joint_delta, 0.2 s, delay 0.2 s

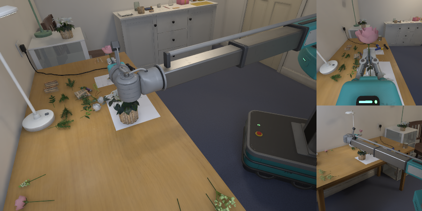R joints -49 293 290 -92 -91 -90, 888 675 294, 74 -67 4, -67 -74 0, 1. Torso joints 536. Camera 472 1200 576, 33 -72 -61, -93 -37 -6

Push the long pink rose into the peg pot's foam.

R500500500499500500499 T461
